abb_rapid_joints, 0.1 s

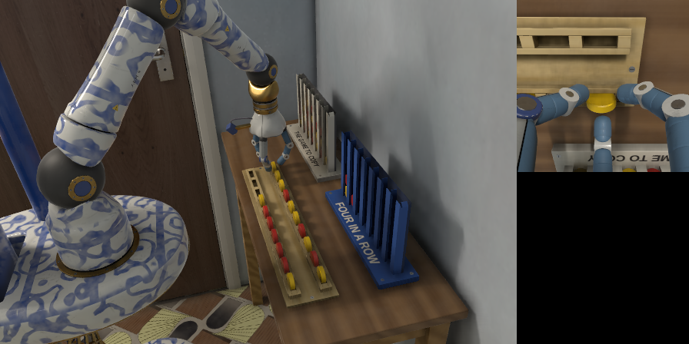R joints -27 37 7 100 -7 43 -22, 465 261 801, 1 0 -100, 50 87 1, 31, tips 0 -24 147, 21 12 146, -20 12 146. Torso joints 451. Base. Camera 287 -728 1425, 12 83 -54, 98 -20 -9
MoveAbsJ [-27.5,36.5,7.2,99.8,-6.7,43.4,-22.1], vmax, fine, tool0;
g_MoveTo 31.3;
Set_thumb [0.0,-23.5,146.7];
Set_index [21.0,11.9,146.1];
Set_middle [-20.2,11.5,146.4];
Set_torso [450.9];
Set_base [0.0,0.0,0.0];

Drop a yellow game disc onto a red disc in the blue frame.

MoveAbsJ [-27.5,37.3,7.1,99.9,-6.8,42.5,-22.1], vmax, fine, tool0;
g_MoveTo 14.0;
Set_thumb [0.0,-13.5,146.7];
Set_index [12.0,6.9,146.1];
Set_middle [-11.3,6.5,146.4];
Set_base [0.2,0.0,0.0];
